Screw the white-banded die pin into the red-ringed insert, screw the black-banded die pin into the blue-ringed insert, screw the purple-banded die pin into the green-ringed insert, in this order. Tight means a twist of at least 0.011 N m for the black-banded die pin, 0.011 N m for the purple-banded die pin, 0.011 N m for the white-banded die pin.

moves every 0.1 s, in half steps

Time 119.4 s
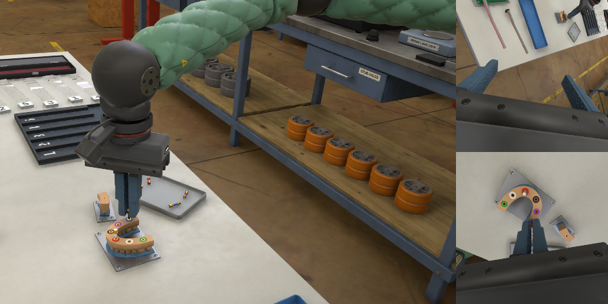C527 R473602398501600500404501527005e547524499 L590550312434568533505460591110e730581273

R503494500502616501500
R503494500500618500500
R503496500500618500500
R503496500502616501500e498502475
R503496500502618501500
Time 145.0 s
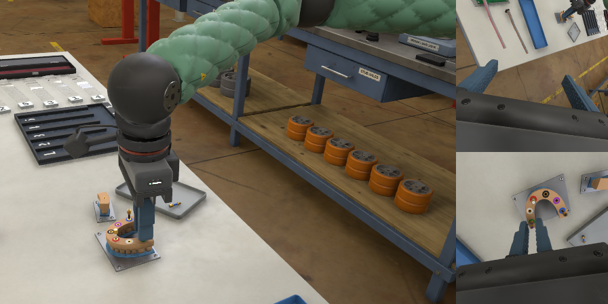C527 R480602386500600500452500588013e547529494 L590550312434568533505460591110e730581273

R503496500500384500500
R503494500500384500500
R503496500499384502500
R503496500499382502500
R502496501500382500500e498506477
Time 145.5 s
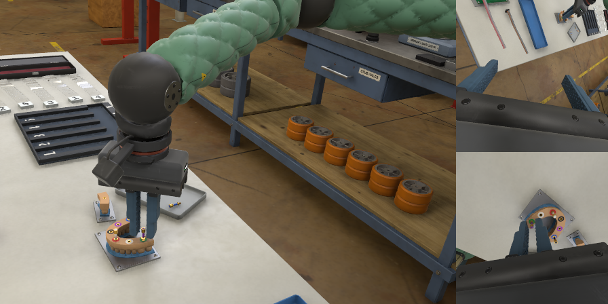C527 R480602386499600499400499503013e547530495 L590550312434568533505460591110e730581273

R504496501500382500500
R503496500500382500500
R503494500500382500500
R503496500500382500500
R504496501500382500500e498508477
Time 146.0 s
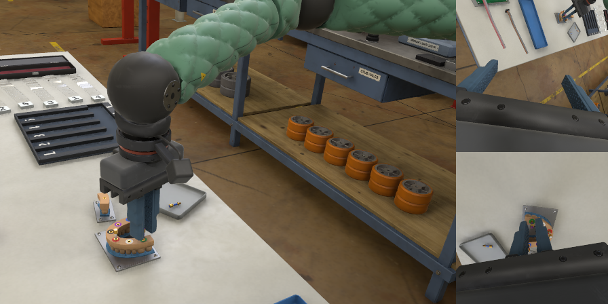C527 R480602386500600500439500421013e547530495 L590550312434568533505460591110e730581273

R503498500500382500500
R503494500499384502500
R503496500500380503497e498506477
R502496501502382501497
R503496500500390500500
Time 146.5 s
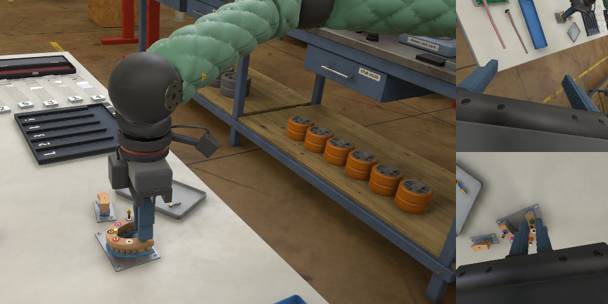C527 R480602386500600500547500412012e547530494 L590549312434568533505460591110e731580273

R504498501500428500497
R503494500500470500497
hold
R503496500500500500497
hold
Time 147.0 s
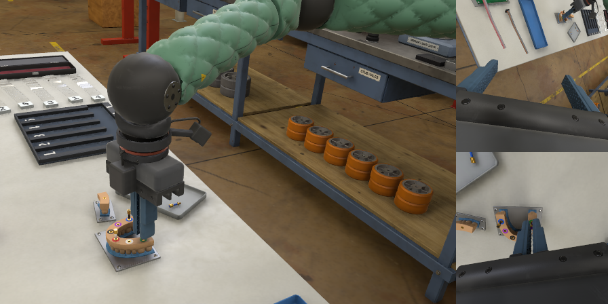C527 R480602386500600500573500431004e547531495 L590550312434568533505460591110e731580273

hold
R503496500500548500506
R503496500500594500500
R503496500500618500500
R502496501500616500500
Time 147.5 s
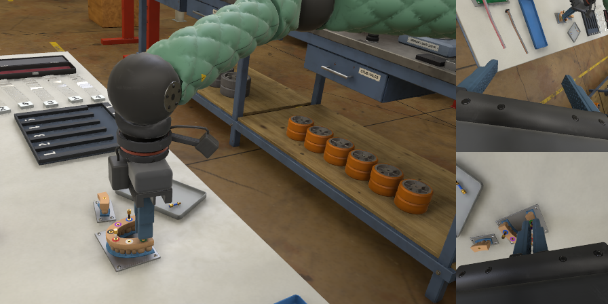C527 R480602386500600500528500404005e547531494 L590550312434568533505460591110e731580273

R502496501500616500500e498500477
R502496501500618500500
R502496501502616501500
R502496501502616501500
R502494501500620500500
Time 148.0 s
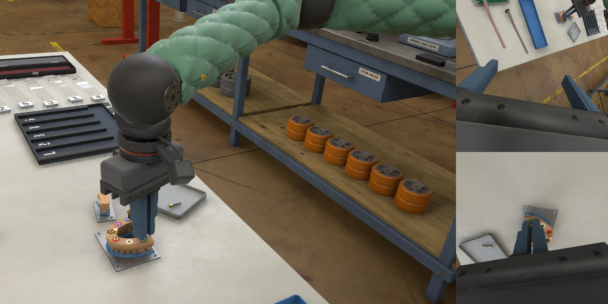C527 R480602386500600500431500427005e547530494 L590550312434568533505460591110e731580273

R502494501500618500500
R502494501500618500500
R503494503502618501500e498502477
R503494503502618501500
R503494503502618501500
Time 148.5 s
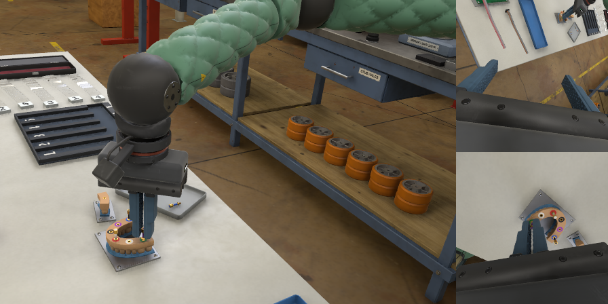C527 R480602386500600500403500522005e547530494 L590550312434568533505460591110e731580273

R503494503500618500500
R503494503500620500500e498502477
R504494501500618500500
R504494501500618500500
R504494501500618500500
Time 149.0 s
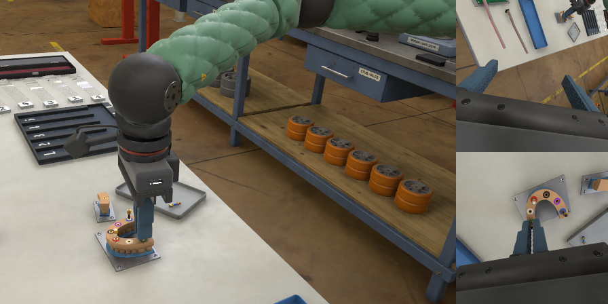C527 R480602386499600499470501595005e547530495 L590550312434568533505460591110e731580273

R504494501501620498500
R504494501501618498500e500502476
R504494501500616500500
R504494501500616500500
R504494501501602498510
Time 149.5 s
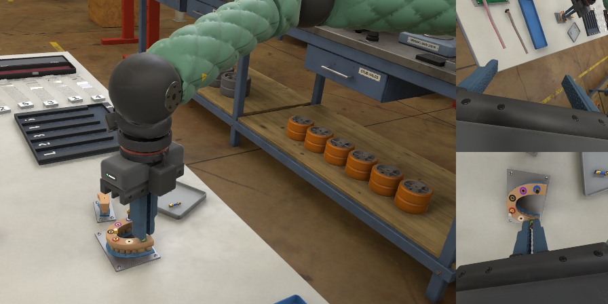C527 R480602386499600499569501573005e547529495 L590550312434568533505460591110e731580273

R503494500501522498508
R503494500500440500500
R503494500500392500500e498504475
R504496501500384500500
R503496500500380500500
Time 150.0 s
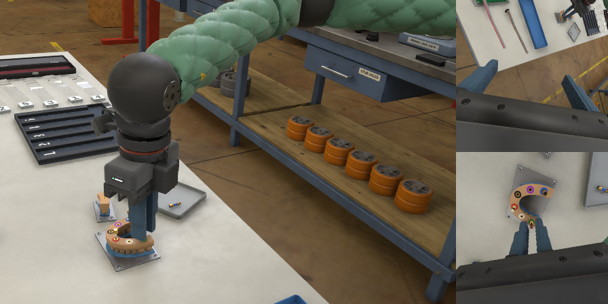C527 R480602386500600500533500594013e547529494 L590550312434568533505460591110e731580273

R503496500500384500500
R503496500499382502500
R503496500499380502500e500504482
R502496501499382502500
R503494500502384501500
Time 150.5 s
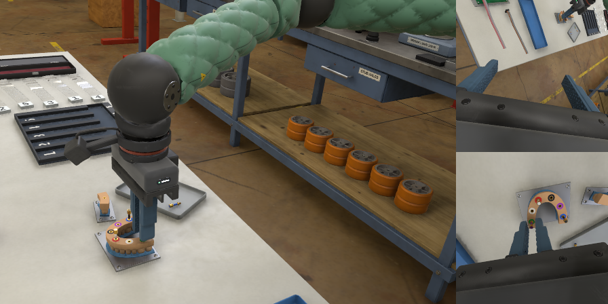C527 R480602386500600499435500576013e547529495 L590549312434568533505460591110e731580273

R504496501502382501500
R503496500500384500500
R502498501500382500500
R503496500500384500500e500504479
R503496500500382500500
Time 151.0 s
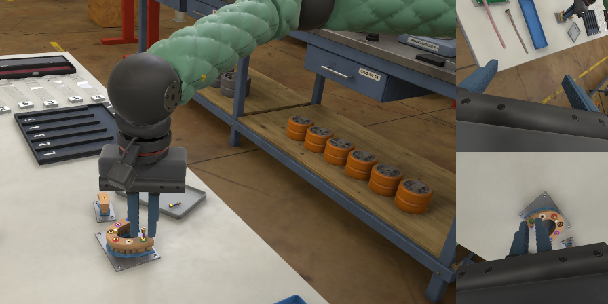C527 R480602386500600500402500482013e547530494 L590550312434568533505460591110e731580273

R503494500500382500500
R503496500500380500500
R503496500500384500500
R503496500500384500500
R503496500500384500500e500504479
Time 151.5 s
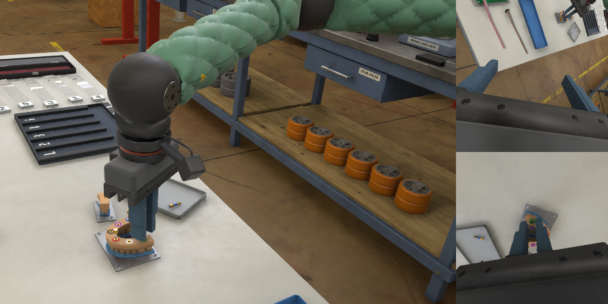C527 R480602386500600500457500410013e547531494 L590550312434568533505460591110e731580273

R503496500500384500500
R503494500499382502497
R504496501500384500500
R502496501500390500497
R503496500500428500500
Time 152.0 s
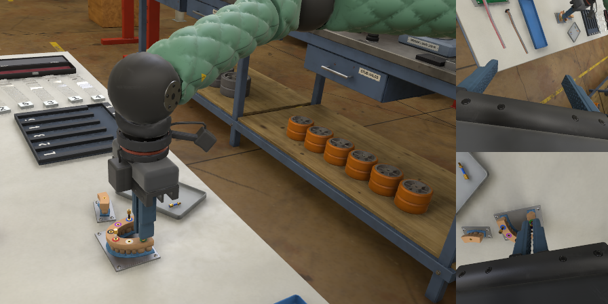C527 R480602386500600500563500422005e547531495 L590550312434568533505460591110e731580273

R503496500500470500497
hold
hold
R503496500499502502506
hold
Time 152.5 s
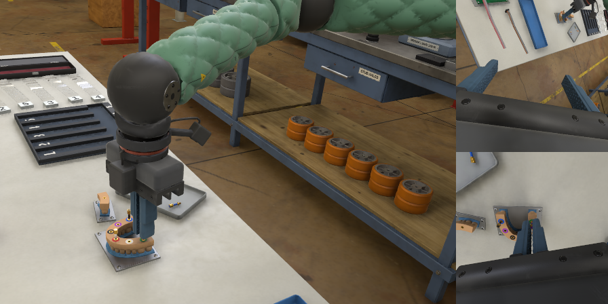C527 R480602386500600500573500431005e547531495 L590550312434568533505460591110e731580273

hold
R503496500500546500500
R503496500500592500500e498500477
R503496500500616500500
R502496501500616500500
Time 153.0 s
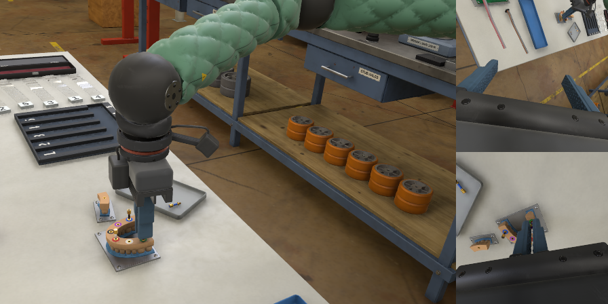C527 R480602386500600499529500404005e547530495 L590550312434568533505460591110e731580273

R502496501501618498500
R502496501500618500500
R503496500500620500500e498506477
R502496501500618500500
R502496501500614500500
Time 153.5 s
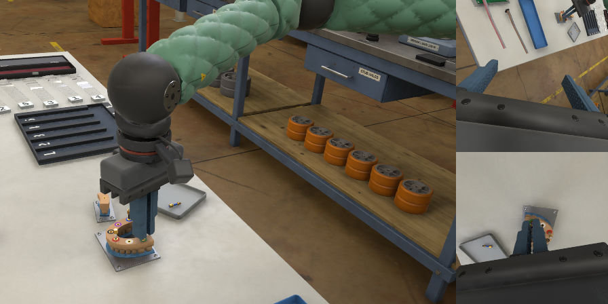C527 R480602386500600500431500427005e547531494 L590550312434568533505460591110e730581273

R502496501502618501500
R503496503502618501500e498504477
R503496503500620500500
R504496501500618500500
R504496501500618500500e498504477
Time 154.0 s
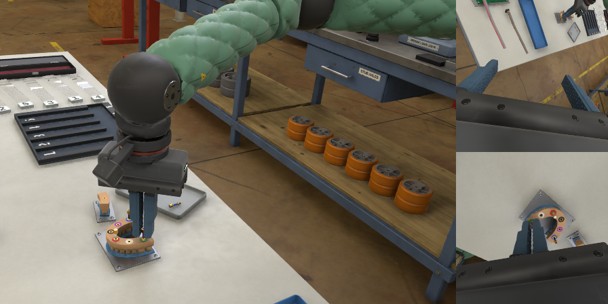C527 R480602386500600499401500512005e547531495 L590550312434568533505460591110e730580273

R504496501500618500500
R503496503500616500500
R503496503501616498500
R504496501501618498500
R504496501501616498500e498502475
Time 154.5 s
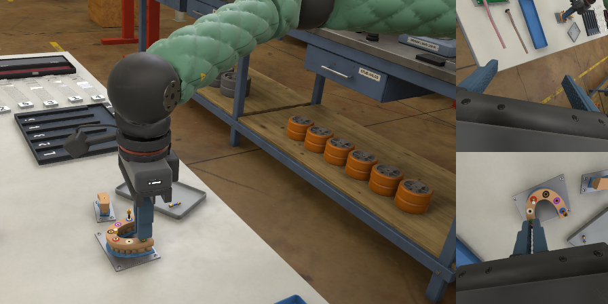C527 R480602386500600499462501592005e547530495 L590550312434568533505460591110e731580273

R504496501500616500500
R504496501500618500500
R504496501501616498500
R503496500501618498500
R503496500501602498510
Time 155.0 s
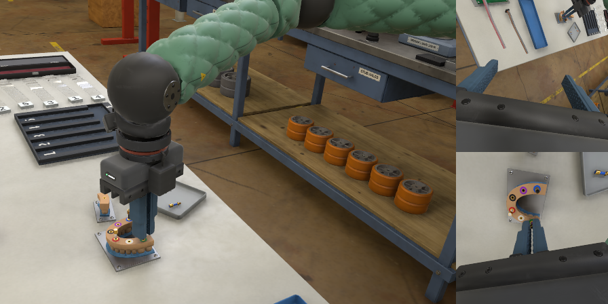C527 R480602386500600499568500573005e547530495 L590550312434568533505460591110e731580273

R503496500502524501508e500500476
R504496501500442500500
R503494500500394500500
R502498501500382500500
R501494498499382502500
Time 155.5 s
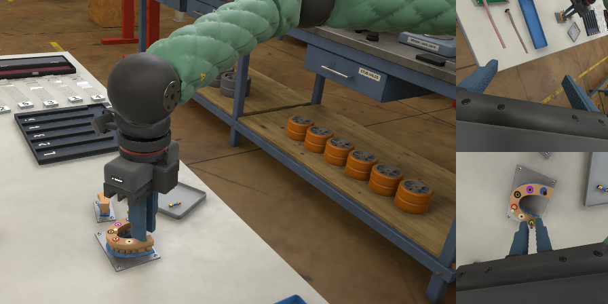C527 R480602386500600500544500590013e547530494 L590550312434568533505460591110e731580273

R503496500499380502500
R504496501502384501500
R504496501502384501500e498504477
R503496500500382500500
R502496501500382500500
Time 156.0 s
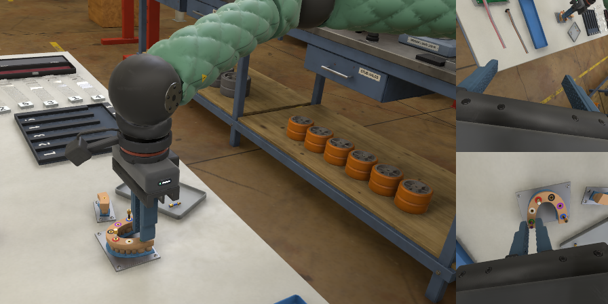C527 R480602386500600500435500576013e547530494 L590550312434568533505460591110e730581273

R503492500500384500500
R504496501500382500500e500504479
R503496500500384500500
R503496500499384502500
R503500500500382500500
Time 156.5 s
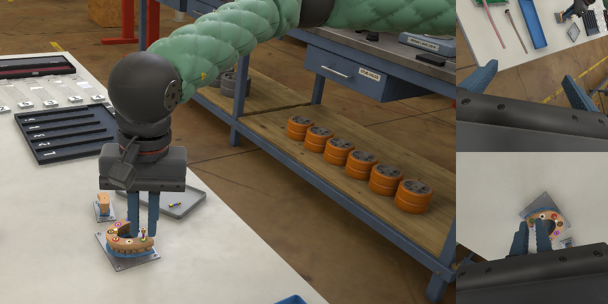C527 R480602386500600500400500492013e547530495 L590549312434568533505460591110e731580273

R502496501500384500500
R503494500500384500500
R503496500500384500500
R503494500500380500500e500504479
R503496500500384500500
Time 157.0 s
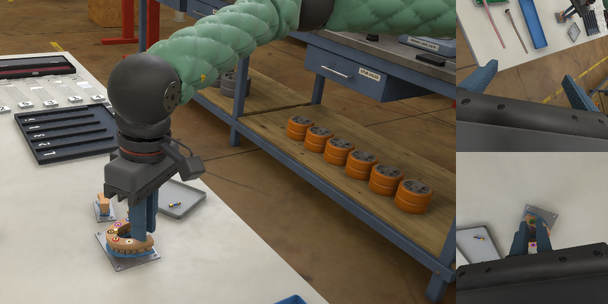C527 R480602386500600500457500410013e547531494 L590550312434568533505460591110e731580273

R503494500499384502500
R503496500500382500497
R502496501500384500500
R503496500500392500500e498506475
R503496500502428501497
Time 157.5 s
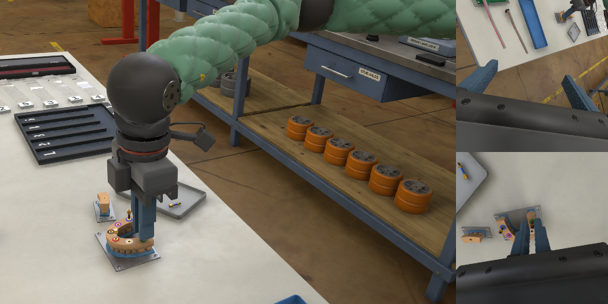C527 R480602386500600500563499422010e547531495 L590550312434568533505460591110e731580273

R503494500500470503497
hold
R503496500500500500497
hold
hold
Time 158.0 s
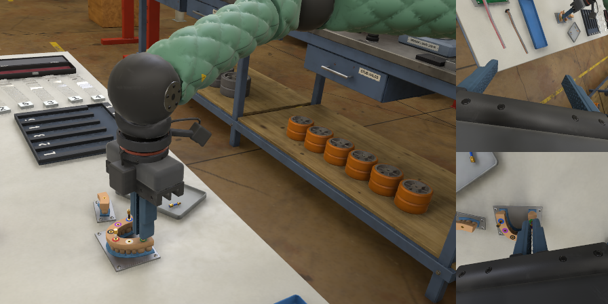C527 R480602386500600500572500431004e547531494 L590550312434568533505460591110e731580273

R503496500500546500506
R504496501500594500500
R504496501500618500500
R502496501500618500500e500502479
R502496501500616500500
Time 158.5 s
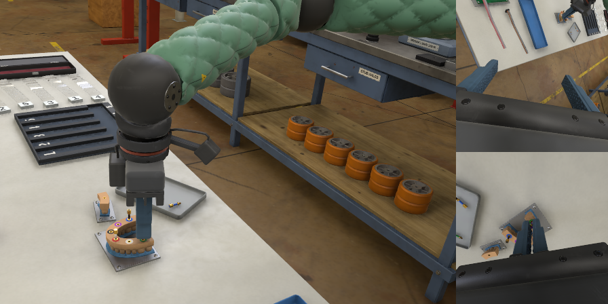C527 R480602386500600500508500400005e547531494 L590550312434568533505460591110e731580273

R503496500500616500500
R503496500500618500500
R503496500500618500500
R502496501500620500500e500506482
R502496501500616500500
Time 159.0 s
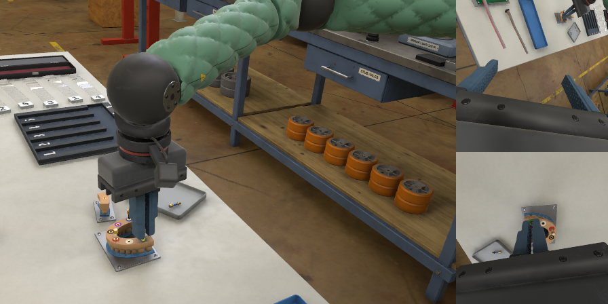C527 R480602386500600500417500444005e547531494 L590550312434568533505460591110e731580273

R503496503500616500500
R504496501502616501500
R504496501502618501500e498502477
R503496500500616500500
R503496500500616500500
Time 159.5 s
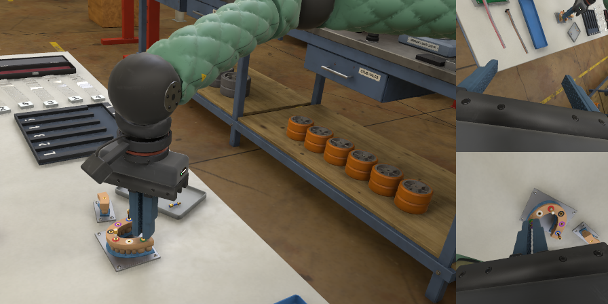C527 R480602386500600500405500532005e547530495 L590550312434568533505460591110e730581273

R503496503500620500500
R503496503500618500500e498500477
R504496501500616500500
R504496501501616498500
R503496500500620500500
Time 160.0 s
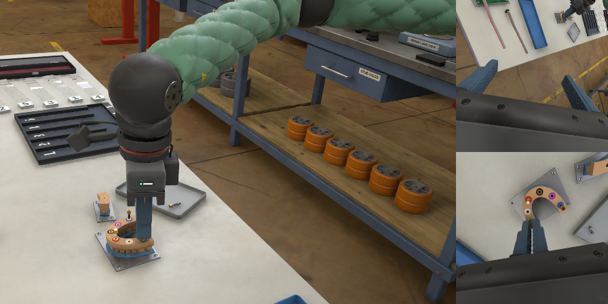C527 R480602386500600499491501600005e547529495 L590550312434568533505460591110e731580273

R503496500500620500500
R503494500500618500500
R504494501501618498500e498504475
R504494501501602498510
R503494500500524500508
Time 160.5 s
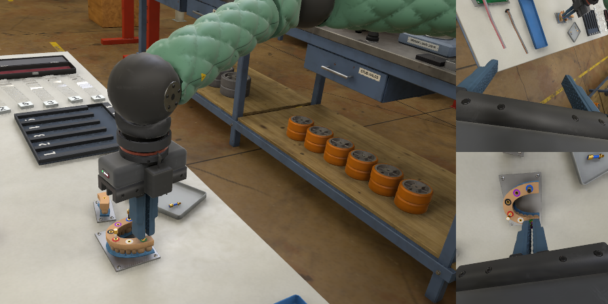C527 R480602386500600500580500560013e547529494 L590550312434568533505460591110e731580273

R502496501500440500500
R502498501500392500500
R503496500500382500500e498506475
R504494498499380502500
R503494500500382503500
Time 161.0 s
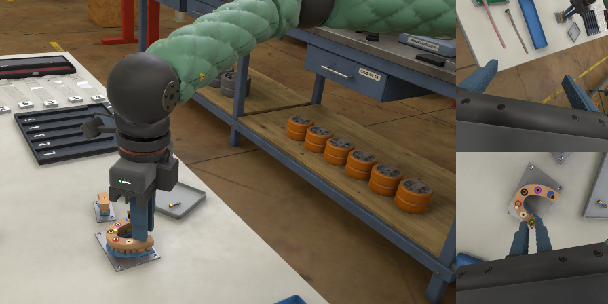C527 R480602386500600499514501599013e547529494 L590550312434568533505460591110e731580273

R503496503502380501500
R503496500500382500500
R503496500500384500500e500504479
R503496500500382500500
R503494500500382500500
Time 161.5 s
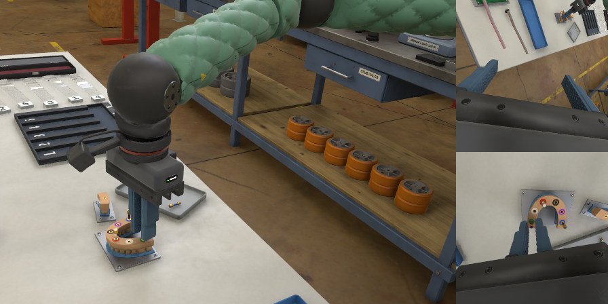C527 R480602386500600500420500560013e547529494 L590549312434568533505460591110e731579273

R503498500500384500500
R503496500499384502500
R503496500499384502500
R503496503500384500500e498502477
R503496500500382500500
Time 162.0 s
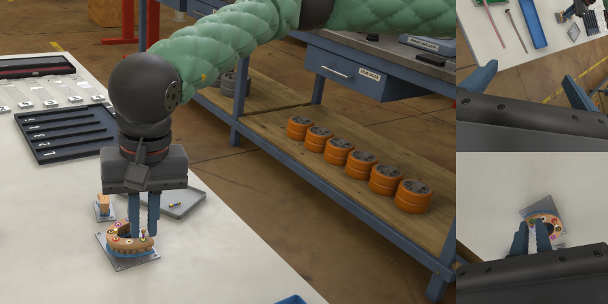C527 R480602386500600500407500462013e547530495 L590550312434568533505460591110e731580273

R503494500500382500500
R503498500500382500500
R502496501500382500500
R503496500500382500500
R503494500499382502500
